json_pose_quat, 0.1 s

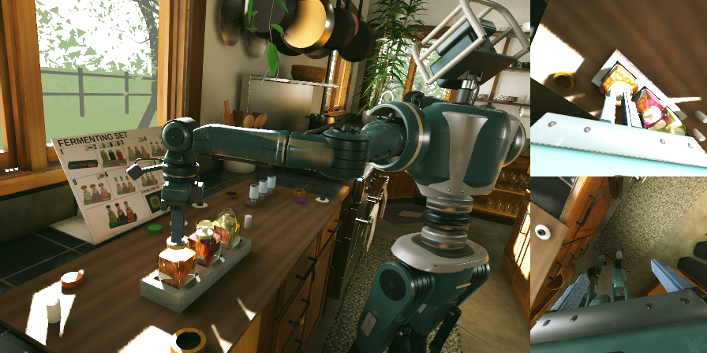R 364 -202 254, 0 0 -100, 0 -100 0, 110. L 52 751 149, 0 1 -100, 92 -38 -1, 11. Base. Camera -576 888 476, 85 -44 -28, -43 -90 11
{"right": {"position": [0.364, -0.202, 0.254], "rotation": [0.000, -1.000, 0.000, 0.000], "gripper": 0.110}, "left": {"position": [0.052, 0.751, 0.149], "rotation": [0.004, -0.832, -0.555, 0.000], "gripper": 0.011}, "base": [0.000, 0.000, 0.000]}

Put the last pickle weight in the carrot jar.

{"left": {"position": [0.052, 0.751, 0.143], "gripper": 0.006}}
